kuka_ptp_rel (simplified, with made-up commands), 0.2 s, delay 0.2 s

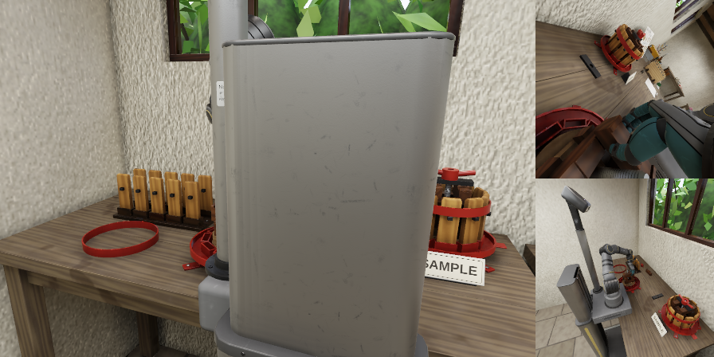R joints -93 43 -49 94 11 87 124, 289 269 181, -17 3 -99, 6 -100 -4, 22, tips 13 22 104, 19 57 105, 5 56 105. Torso joints 583. Base. Camera -521 -72 444, 90 34 -26, 36 -93 0

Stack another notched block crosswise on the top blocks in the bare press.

PTP_REL {A1 0.00, A2 -0.03, A3 -0.02, A4 -0.02, A5 -0.03, A6 0.05, A7 -0.01}
GRIP(7.2)
SET_thumb({thumb_x -1.8, thumb_y -21.3, thumb_z 10.0})
SET_index({index_x 1.3, index_y 9.8, index_z 3.7})
SET_middle({middle_x 0.1, middle_y 11.1, middle_z 5.9})
